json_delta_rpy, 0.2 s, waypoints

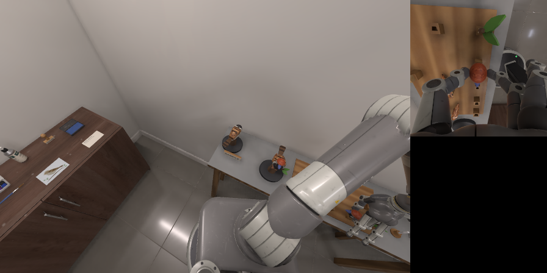R 185 -526 917, -2 5 -100, -91 42 4, 35, tips 0 -31 175, 30 106 171, 0 27 177, -30 106 170. Base. Camera 12 161 1719, 57 4 -82, 7 -100 0

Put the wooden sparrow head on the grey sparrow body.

{"arm": {"position": {"x": -0.2, "y": 0.8, "z": 12.2}, "rotation": {"roll": 0.1, "pitch": 0.0, "yaw": 0.0}, "grip": 0.13, "thumb": {"thumb_x": 0.0, "thumb_y": 9.3, "thumb_z": -2.6}, "index": {"index_x": 0.0, "index_y": -7.0, "index_z": 4.0}, "middle": {"middle_x": 0.0, "middle_y": -13.9, "middle_z": -3.9}, "ring": {"ring_x": 0.0, "ring_y": -11.5, "ring_z": 5.6}}, "base": {"forward": 0.6, "left": 0.0, "turn_left": 0.0}}
